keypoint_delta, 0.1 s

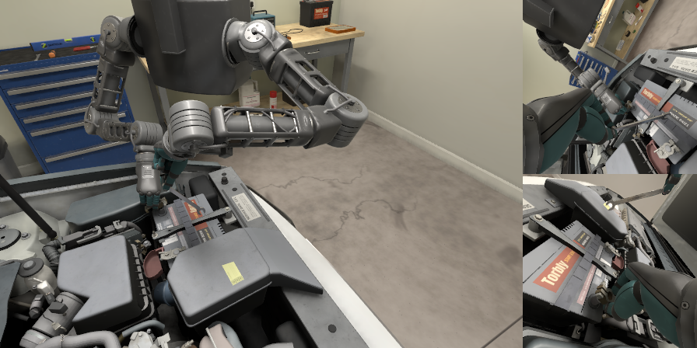R -346 623 673, -18 98 -6, 27 0 -96, 0, tips 16 42 122, 17 52 123, 6 45 63, -10 43 55. L -234 431 543, -41 90 -16, 35 -1 -94, 0, tips 16 -41 124, 17 -52 124, 7 -45 63, -10 -43 56. Base. Camera 849, -2 60 80, 100 3 0

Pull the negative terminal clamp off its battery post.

R503494498501500498501500498t504527486i505473484m500500500r500500500 L500500500502500495499500504t501485494i502513495m500500500r500500501 B500500500
